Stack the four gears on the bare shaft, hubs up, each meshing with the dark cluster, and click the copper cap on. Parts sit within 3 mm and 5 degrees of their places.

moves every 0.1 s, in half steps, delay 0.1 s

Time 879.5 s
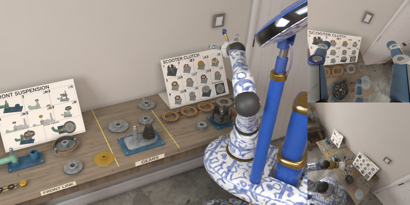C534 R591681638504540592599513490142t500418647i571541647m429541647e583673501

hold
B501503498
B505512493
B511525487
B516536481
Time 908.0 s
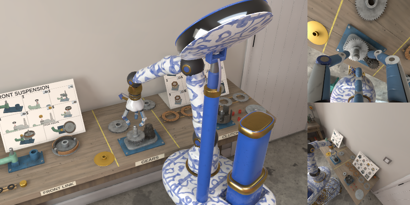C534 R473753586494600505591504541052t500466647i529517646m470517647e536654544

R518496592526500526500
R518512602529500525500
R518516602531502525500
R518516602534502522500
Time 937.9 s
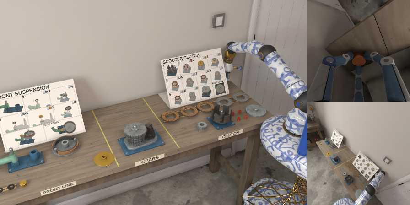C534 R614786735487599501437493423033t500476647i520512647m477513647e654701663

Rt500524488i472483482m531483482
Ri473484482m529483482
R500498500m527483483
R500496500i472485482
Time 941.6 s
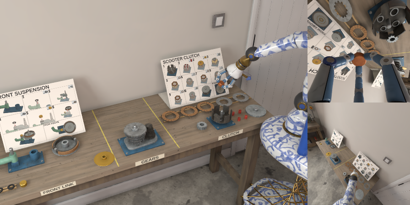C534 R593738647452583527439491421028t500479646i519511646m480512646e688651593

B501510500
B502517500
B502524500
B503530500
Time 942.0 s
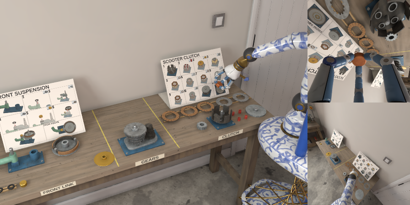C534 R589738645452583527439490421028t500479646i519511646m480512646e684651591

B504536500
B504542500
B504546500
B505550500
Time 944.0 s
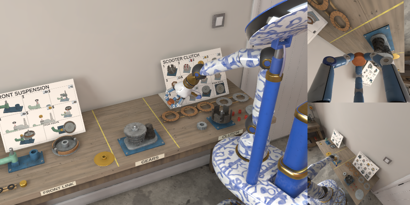C534 R521738603452583527439491421028t500479646i519511646m480512646e615651549

hold
hold
hold
R483500493
R463502483
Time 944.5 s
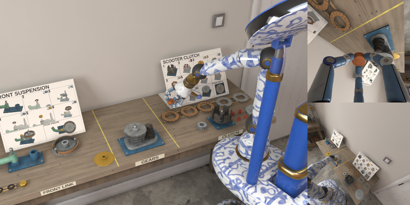C534 R521738603452583527439490421028t500479646i519511646m480512646e615651549

R443504474496500495500
R429504469493500493500
R417506465489500487500
R412506462487498484500
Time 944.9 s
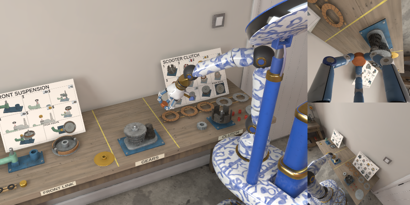C534 R510738598455585525439491421028t500479646i519511646m480511646e607652555

R409506459486498482500
R407510461486498482500
R411520463484498481500
R417528465484500481500
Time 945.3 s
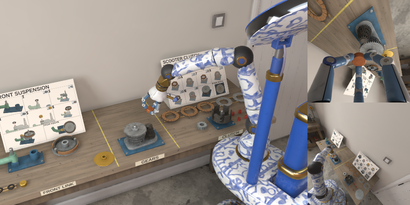C534 R491740590467593516438491422028t500479646i519512646m480511646e588657565

R430536470484500481500
R445540478486498482500
R463534486488498486500
R479526492493500490500
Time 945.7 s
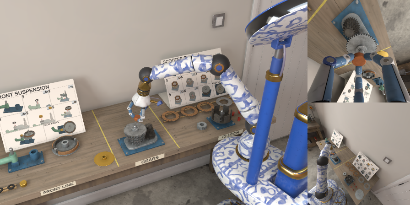C534 R476748583482598505437492422028t500479646i519512646m480511646e567670572

R491512496496500495500
Rt500529483i463480470m536479474
R502498501
hold
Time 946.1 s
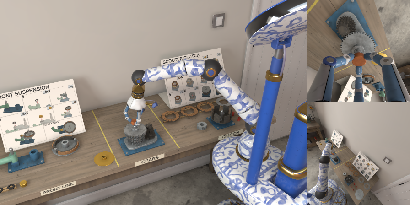C534 R473752582487599501437493423028t500479646i519512646m480511646e561676573

R502500501
R503512502
R503524502
R500524503
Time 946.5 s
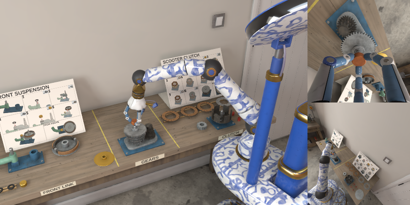C534 R473753582487599501437493423028t500479646i519512646m480511646e561676574

R502518501
R502516501
R500516500
R500518500
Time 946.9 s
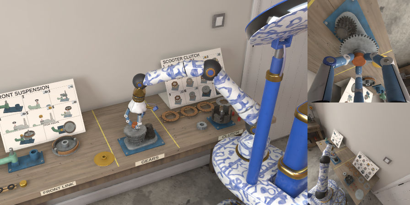C534 R474757582487599501437492423028t500479646i518512646m480511646e561676574

R500516500
R502518501
R500520500
R500520500t500527484i465478471m537479473
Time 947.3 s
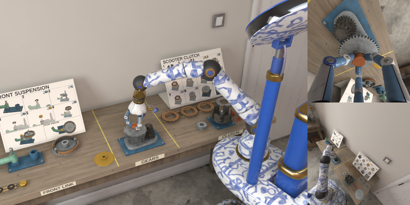C534 R474760582486599501437492423028t500480645i518513645m479512646e560677574

Rt500528483i466478474m538478471
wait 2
R500508500
R500500500
R500496500
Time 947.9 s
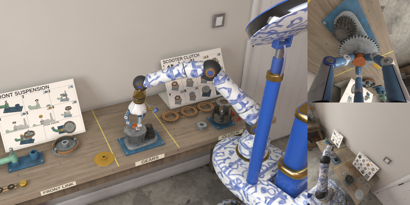C534 R474759582487599501437492423028t500480645i518512645m479512646e560677574

R502494501
R503494500
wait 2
R501498498t500515493i480488489m521488489
R500500500t500500499i499500500m501500500
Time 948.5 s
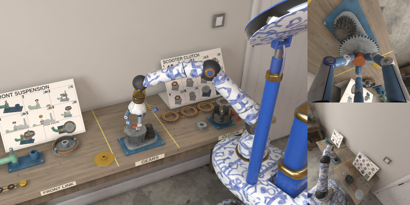C534 R473759582487599501437493423028t500480645i518512646m479512647e561677574

Rt500499500i501500500m499500500
Rt500499500i501501500m499501500
Rt500499500i501501500m499500500
Rt500498500i501501500m499501500
Rt500492500i506503500m494503499
Rt500492501i507502500
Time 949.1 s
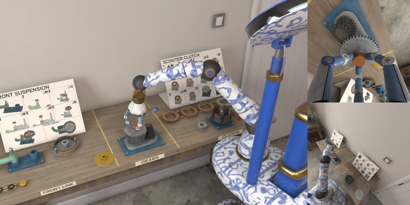C534 R473759582487599501437493423036t500476646i521514646m476514647e560677574

Ri505502500m496502500
R503498500500500503500t500497501i503501500
R503484500504500515500t500493500i506503500m495503500
R501464498506500529500t500488500i510505500m491505500
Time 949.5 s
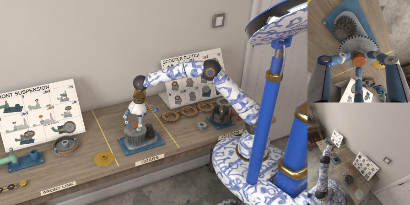C534 R474759582485599501437492423049t500468647i527516646m472516647e561676574

R500442500509500536500t500490500
R493430503510500537500
R485420504510500537500
R479420505509500536500
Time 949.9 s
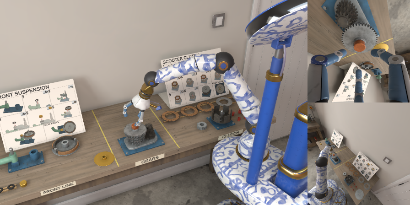C534 R472746583460591508441481422069t500458647i536521646m463521647e573666571

R477426508508500533500
R478436507508500530500
R482452504504502518500
R488466503
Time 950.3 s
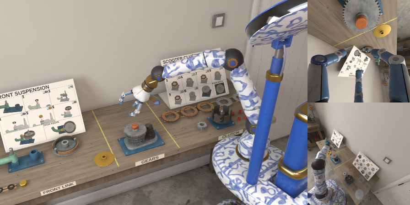C534 R467731584441579513446473420069t500457647i537521646m463521647e581660567

R493484503
hold
hold
hold
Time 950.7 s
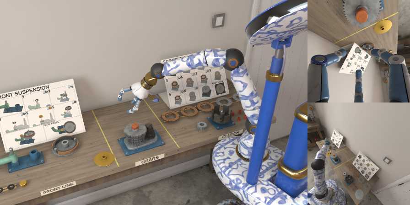C534 R465728585440579513446472421069t500457647i537521646m463521647e582660567

hold
hold
hold
hold
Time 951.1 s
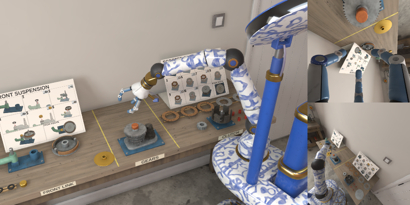C534 R465728585440579513446472421069t500457647i537521646m463521647e582660567

hold
hold
hold
hold
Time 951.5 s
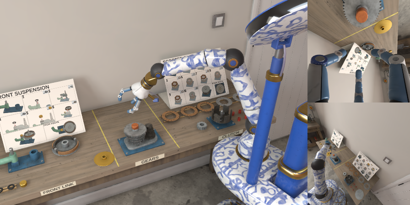C534 R465728585440579513446472421069t500457647i537521646m463521647e582660567

done
